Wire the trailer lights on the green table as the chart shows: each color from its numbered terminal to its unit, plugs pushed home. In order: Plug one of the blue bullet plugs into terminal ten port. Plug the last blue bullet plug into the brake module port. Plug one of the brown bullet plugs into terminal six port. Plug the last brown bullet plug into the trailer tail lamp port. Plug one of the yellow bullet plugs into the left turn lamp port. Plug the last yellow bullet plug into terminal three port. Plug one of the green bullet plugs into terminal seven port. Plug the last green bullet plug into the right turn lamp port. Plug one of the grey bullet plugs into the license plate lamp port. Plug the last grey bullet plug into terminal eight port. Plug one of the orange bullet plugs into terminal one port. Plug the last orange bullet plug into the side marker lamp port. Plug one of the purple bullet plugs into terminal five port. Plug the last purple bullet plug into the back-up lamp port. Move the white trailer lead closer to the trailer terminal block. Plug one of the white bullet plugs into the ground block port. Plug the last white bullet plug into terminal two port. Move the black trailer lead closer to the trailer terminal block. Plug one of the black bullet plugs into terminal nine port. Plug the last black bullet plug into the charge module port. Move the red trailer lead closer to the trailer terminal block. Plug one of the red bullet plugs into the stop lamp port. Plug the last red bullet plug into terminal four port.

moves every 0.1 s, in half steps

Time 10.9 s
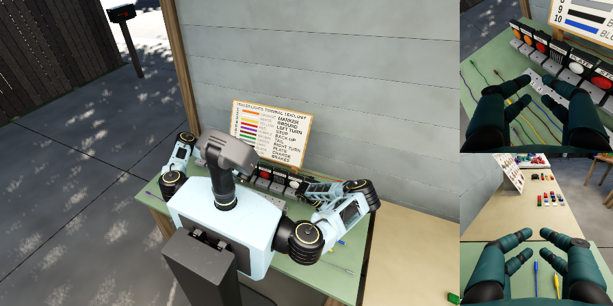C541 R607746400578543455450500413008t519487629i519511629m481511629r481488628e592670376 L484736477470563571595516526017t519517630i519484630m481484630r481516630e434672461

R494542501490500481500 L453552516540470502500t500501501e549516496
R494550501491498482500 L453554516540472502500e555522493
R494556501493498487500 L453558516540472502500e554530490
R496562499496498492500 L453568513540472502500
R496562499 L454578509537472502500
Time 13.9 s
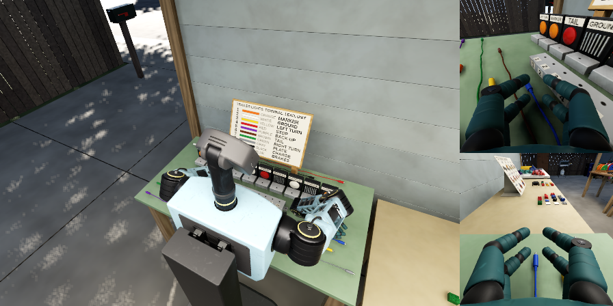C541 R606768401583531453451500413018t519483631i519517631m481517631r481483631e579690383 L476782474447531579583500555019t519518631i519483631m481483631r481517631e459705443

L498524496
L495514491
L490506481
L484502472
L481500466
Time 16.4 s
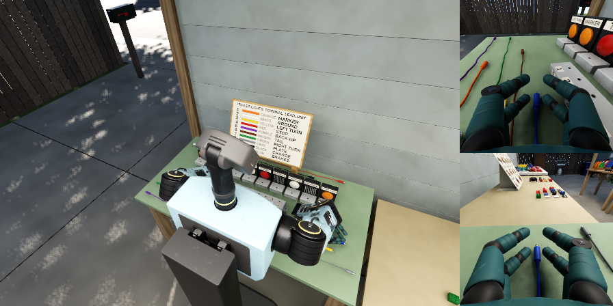C541 R609781400581531451448500414018t519483631i519517631m481517631r481483631e571702381 L466782477426530560563500578019t519518631i519483631m481482631r481517631e457705444

R498536496e464540491 L498536499
R500526497 L500526497
R498514499 L500514497
hold
R498504499 L498506499m500500501
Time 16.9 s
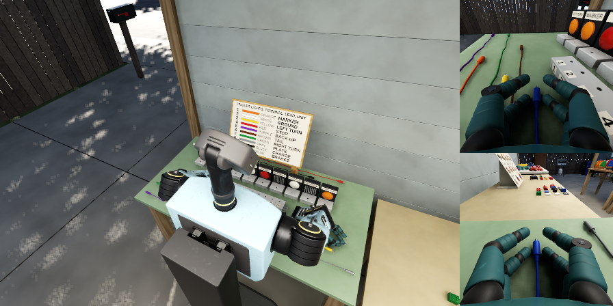C541 R609785400582531452449500414018t519483631i519517631m481517631r481483631e566708380 L466785476427530561564500577019t519518631i519483631m481483630r481518631e459709440

Rt500505500i500496500m500496500r500505500 Lt500495500i500505500m500504501r500495500
hold
Rt500505500i500496500 Lt500495500i500505500m500504500
Rt500504500i500496500m500495500r500507499 Lt500496500i500505500m500506500r500493500
Ri500496500m500495500 Lt500497500i500503500m500506499r500493499
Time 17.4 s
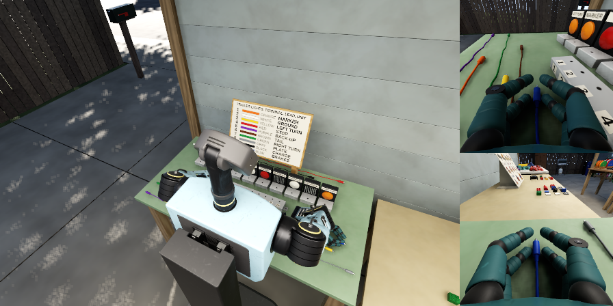C541 R609785400582531452449500414007t519489631i519513631m481516631r481485632e566708380 L466785476427530561564500577007t519512631i519488631m481483632r481516632e459709440

Rm500494500r500506499 Lm500507499
Rt500502499i500498499m500496498r500505498 Lt500496498i500504498m500507497r500492497
Rt500505497i500493497m500490496r500509496 Lt500493497i500509496m500513495r500488495
Rt500499500i500499500m500494499r500502499 Lt500501500i500500501m500507499r500496499
Rt500498501m500493499r500502500 Lt500503501i500498501m500507499r500498500
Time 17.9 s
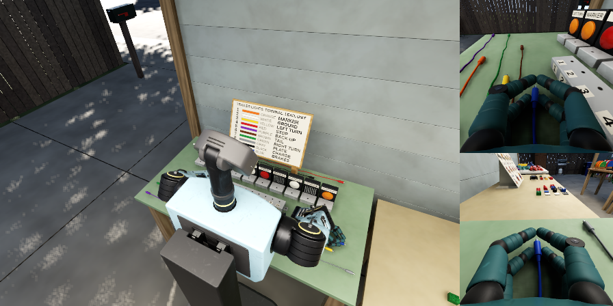C541 R608785399582531451449500414000t519492630i519508630m481515631r481489631e566708380 L466785476426530561564500577000t519508630i519492630m481485632r481511631e459709440

Rm500492500 Lm500508500
Rm500491499 Lt500501501m500509499
Ri500501501m500490498r500503500 Lm500510498r500498500
Lm500510497
Rm500489497r500504499 Lm500511497r500497500
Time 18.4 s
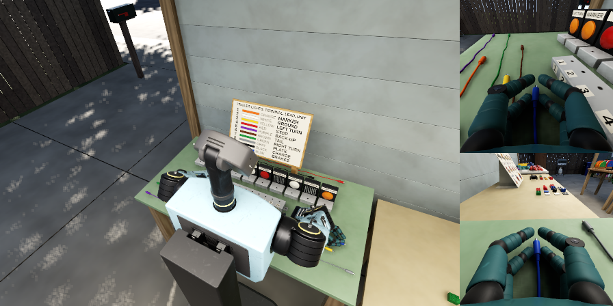C541 R608785399582531451449500414004t519490631i519510631m481514633r481488632e566708380 L466785476426531560564501577004t519510631i519490631m481486633r481512632e459709440

L499506504m500512496r500496499
R503500503m500488496r500505499 L499502504
R503494503 L499496504m500513496
R503486503m500487495r500505498 L499486504m500514495
R500478500m500488495r500507497 L499480502r500495498
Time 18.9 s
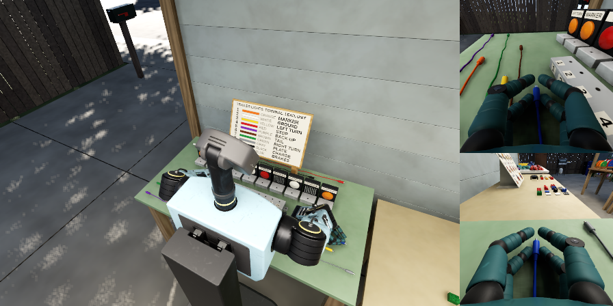C541 R609784400582531452449500414004t519490631i519510631m481511632r481486633e567707380 L466784477427531561564500577004t519510631i519490631m481489632r481514633e458708441

R498480496 L497480497m500512495
Rm500489495r500509496 L497486495m500511495r500491497
R499494494r500510496
Rr500511496 Lr500489496
Rm500490495r500512495 Lm500510495r500488496
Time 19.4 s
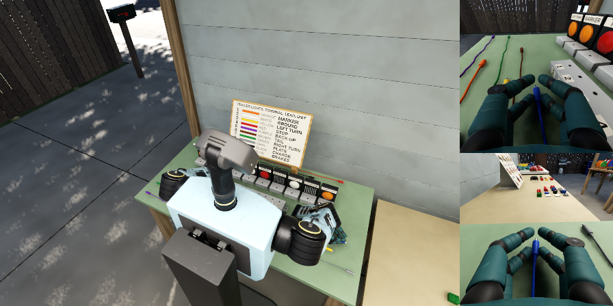C541 R609782400582531452449500414004t519490631i519510631m481510632r481486632e570704380 L466782476427531561564500577004t519510631i519490631m481490631r481515633e457706443

Rr500513495 Lr500487495
Rr500514495
R497496497r500514495 L500496497m500510495r500486494
R492486501502502501500r500514494 L509482489499500494500r500485494
R483472505503502503500m500489495r500515494 L521464481496498489500r500485494
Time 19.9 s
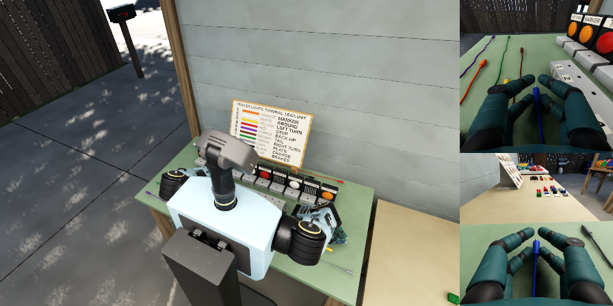C541 R608781400582532452449501414004t519490631i519510631m481511631r481487632e571704380 L467781476427532561564499577004t519510631i519490631m481489631r481513632e457706443

R475462505508504509500 L535448467490496477500r500485494
R466458503513504516500r500515494 L547440458485492467500r500485493e486442545
R463456501518506520500m500488494r500515493 L553436450482492462500r500484493e486434545
R462458500519506521500m500487494r500516493 L556438447480490458500m500513495r500484493e492428542
R463460501521508522500 L554440446480490458500m500513494r500484493e488436534
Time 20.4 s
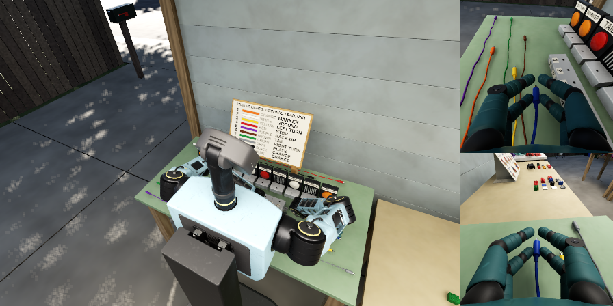C541 R601774401576546454447504416004t519490631i519510631m481512631r481488632e581694379 L477770467436555553560493580004t519510631i519490631m481488632r481512631e454694452

R462462500519508524500r500516493 L554444449478488457500m500514494e486440530
R463462501519508524500m500486494 L553448450478490457500e484442526
R463464498519508524500 L549454452478490457500r500484493e480452522
R464464499521508522500m500485494r500517492 L545460454478490457500m500515493
R464466499519508521500 L544466456478488457500r500483492
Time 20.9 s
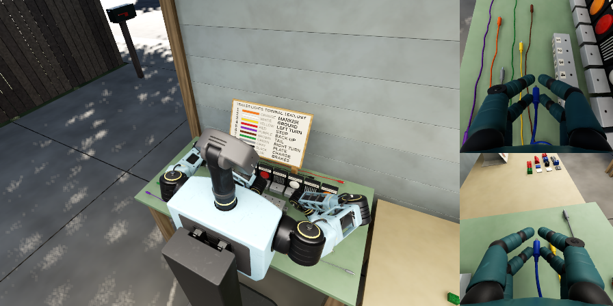C541 R594766402565564459442507419004t519490631i519510631m481512631r481488631e590686374 L488761457453579539551488585004t519510631i519490631m481488632r481511631e450683458

R464468499518508522500 L541472459478490457500m500516493
R464470499518508522500m500484493r500518492 L540476463478490457500
R467472499519508524500 L538482466480490455500m500517493
R467474499521508522500m500483493 L536486465478490454500r500482492
R469476500521506522500 L535490467478490454500e445508501
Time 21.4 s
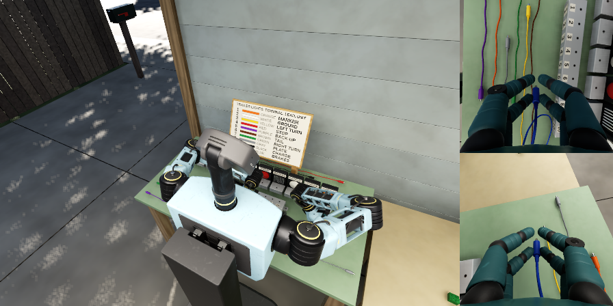C541 R587761402552579466437508423004t519490631i519510631m481512632r481489631e596681367 L497757449479595524541487590004t519510631i519490631m481488632r481511631e441681460

R469480500521506522500m500482493r500518492 L535492467477492455500m500518492e444514499
R472482500518506522500m500482492 L534494468478490457500
R472484500518506522500m500481492 L534494471480490455500m500519492
R474486500518508522500r500519492 L537496476481486456500m500519491r500482491
R474488500519508524500m500481491r500519491 L539494483481484456500r500481491
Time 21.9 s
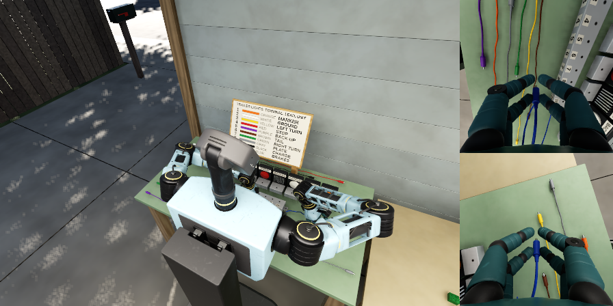C541 R581758403537590476432508427004t519490631i519510631m481512632r481489632e600678360 L505756443507599509530489595004t519510631i519490631m481488632r481511631e430684459

R474490500519508524500m500481491 L545494495484478459500m500520491
R476490501521506522500m500480491r500520491 L549494509486472463500
R476492501521506522500 L552494524490464468500
R477494500521506522500m500480490r500520490 L555494540490458474500m500521490
R477496500519506524500m500479490 L554494554495454481500r500480491
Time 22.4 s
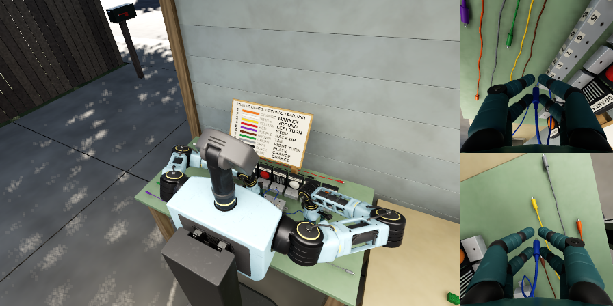C541 R576756403521597488427507432004t519490631i519510631m481512632r481489632e603677351 L516755446528596505506493600004t519510631i519490631m481488632r481511631e426687458

R477496500519506524500 L554492564497454487500
R477496500519506524500r500521490 L553492571501452493500m500522490
R477496500521506522500 L552492576501450496500e553500502
R476496501521506522500m500478489r500521489 L552494578501450498500m500522489r500479490
R476496501521506522500 L551494580501450498500m500522489
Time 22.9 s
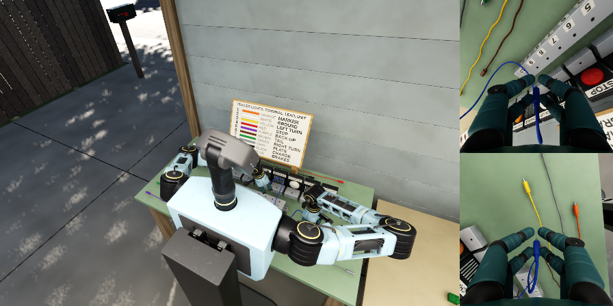C541 R571756404506600501424505436004t519490631i519510631m481512632r481489632e604676342 L527753461529595514472494596004t519510631i519490631m481488632r481512632e434688458

R476498501519506524500 L552498581501450498500
R476496501519506524500m500477489r500522489 L552504581501450498500m500523488r500478489
R476496501522508523500m500477488 L552526578503454500500
R476496501521508522500 L548550575503460500500
R476498501519506521500r500522488 L536578557503474500500
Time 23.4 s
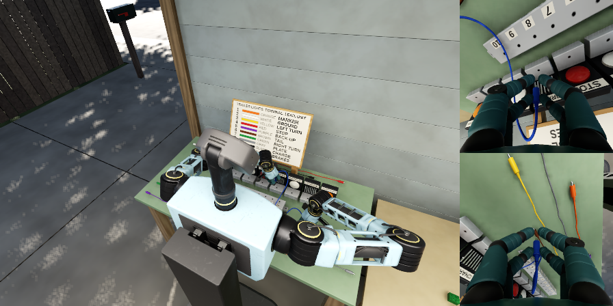C541 R566755405490598516420502440004t519490631i519510631m481512632r481489632e605676333 L538758478523595522443494582004t519510631i519490631m481489632r481512632e449690455

R479498501518504520500m500476488 L521594538m500524488
R482498500515504517500 L508590519r500477488
R484496500513504513500m500476487r500523488 L499576507501498498500m500524487
L499552502
R493498499m500475487 L497532500r500476488
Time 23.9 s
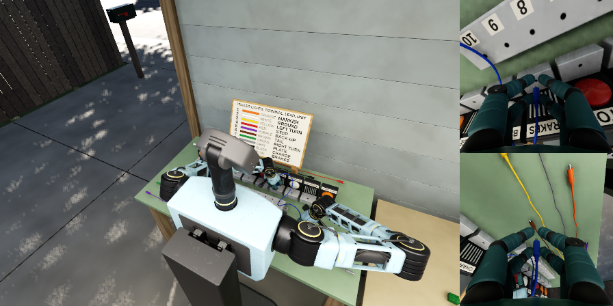C541 R563755406481595525418499442004t519490631i519510631m481512632r481489631e605676328 L540774481522595523440494580004t519510631i519490631m481489632r481512632e458696449

R496500499502500501500 Lm500525487
L496506499r500476487
Rm500475486r500524487
R497498500m500474486 Lm500525487r500475487
Lm500525486
hold
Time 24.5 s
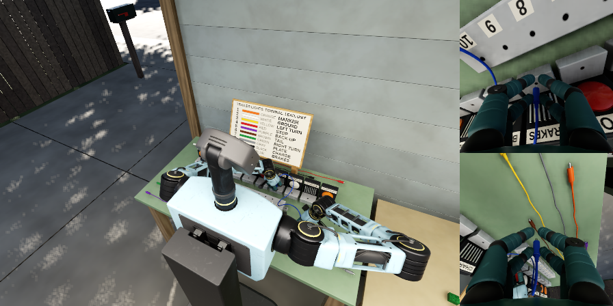C541 R562755406481595525418499442004t519490631i519510631m481512632r481489631e604676327 L540775481522595524440494580004t519510631i519490631m481489632r481512632e458697449

Lr500475486
Rm500473485 Lm500526486
R496498499r500525486 Lr500474486
L496498499m500526485
hold
Lm500527485r500474485
R497500500m500472484
Rr500526486
Rr500526485 Lm500527484r500473484
hold
Rm500471484
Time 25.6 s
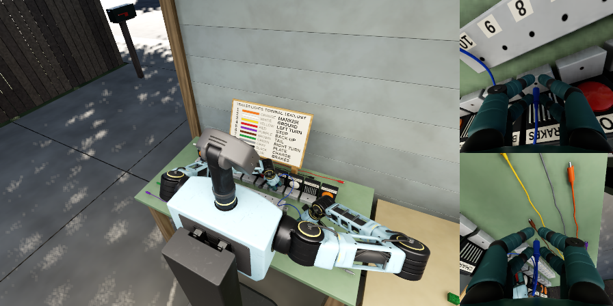C541 R562755406481595525418499442004t519490631i519510631m481512632r481489631e604676328 L540775481522595524440494580004t519510631i519490631m481489632r481511631e458697449

Rm500471483 L499500502m500528484
hold
Rr500527485 L500502500m500528483r500472484
L498502499
Rm500470483r500527484 L498504499
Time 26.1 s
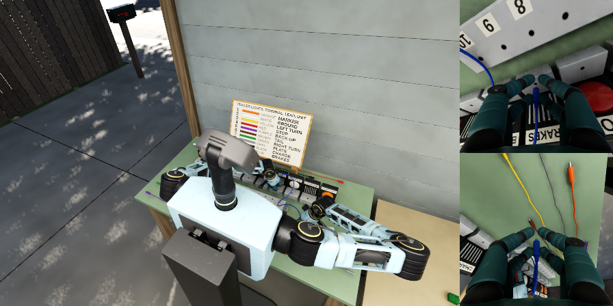C541 R562755406481595525418499442004t519490631i519510631m481511632r481489631e604676328 L540776482522595524440494580004t519510631i519490631m481489631r481511631e459697448

Rm500470482 L498506499m500529483
L498508499
L497510497r500471483
Rr500528484 L497510497m500529482
L496510499
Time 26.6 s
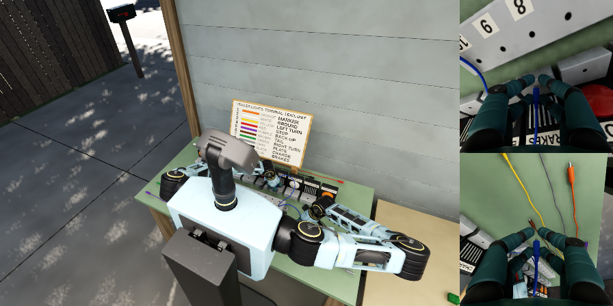C541 R562755406481595525418499442004t519490631i519510631m481511632r481489631e604676328 L540777482522595524440494580004t519510631i519490631m481489631r481511631e459698448

Rm500469482
Rm500469481r500528483
Lm500530482
Lr500470482
Rr500529483
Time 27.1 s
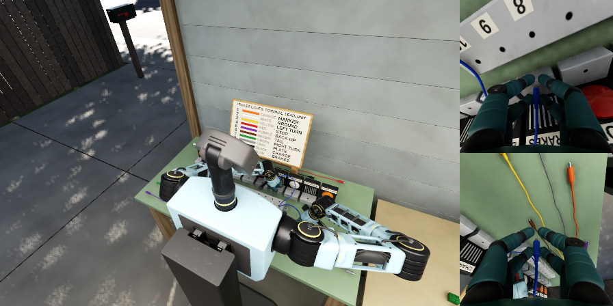C541 R562755406481595525418499442004t519490631i519510631m481511632r481489631e604676328 L540778482523594524440494580004t519510631i519490631m481489631r481511631e459698447

Rm500468481
Rm500468480r500529482 L496506499
L494510501
L494512501m500530481
L494514501m500531481r500469481
Rr500530482 L494514501
L494516501
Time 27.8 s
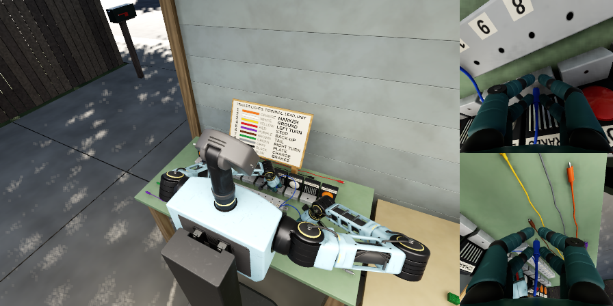C541 R562755406481595525418499442004t519490631i519510631m481511631r481489631e605676328 L540779482523594524440494580004t519510631i519490631m481489631r481511631e460699447

Rm500467479r500530481 L494516501
L494516501
L494516501
Lr500468481
Rr500531481 Lm500532481
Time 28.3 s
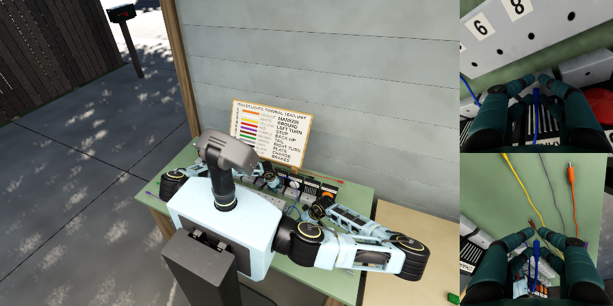C541 R562755406481595525418499442004t519490631i519510631m481511631r481489631e605676328 L540780482523594524440494580004t519510631i519490631m481489631r481511631e460699447

Lr500468480
Rm500466478 Lm500532480
Rr500531480
L496508499t500494500i500504501m500514494r500485494
L496502499i500504500m500504498r500495498
L496496499i500504500m500502499r500498499
Rm500466477r500532480 Lt500498499i500503499m500504499r500495499
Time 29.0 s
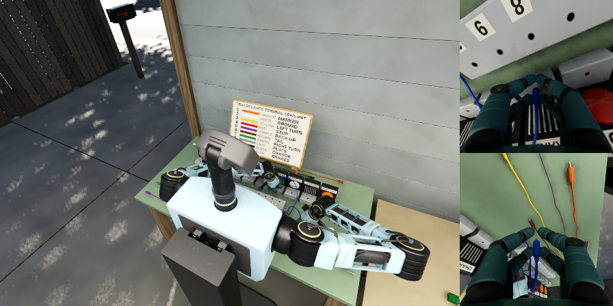C541 R562755406481595525418499442004t519490631i519510631m481511631r481489631e605676328 L540779482523594524440494580000t519506632i519492632m481487631r481513632e460699447

L496496499t500499498i500504498m500506498r500494498
Rm500465477 Lt500503499i500500499m500503499r500497499
Rr500532479 Lt500508500i500493500m500498499r500502499
Lt500511500i500490500m500496499r500505499
Lm500495499r500505499
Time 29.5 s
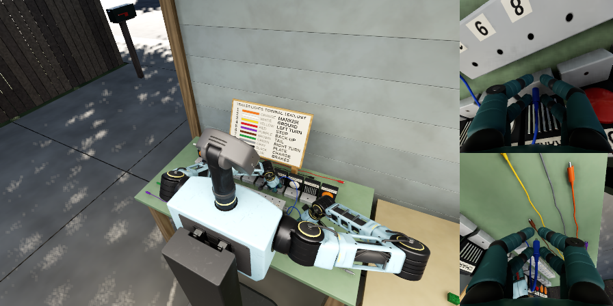C541 R562755406481595525418499442004t519490631i519510631m481511631r481489631e605676328 L540779482522595524440494580012t519514631i519486631m481485631r481515631e460699447

Rr500533479
Lm500498500r500502500
Rm500465476r500533478
R496494502 L496492499
R492478509500504500500m500464476 L491470495
R484464526500510500500 L486444491
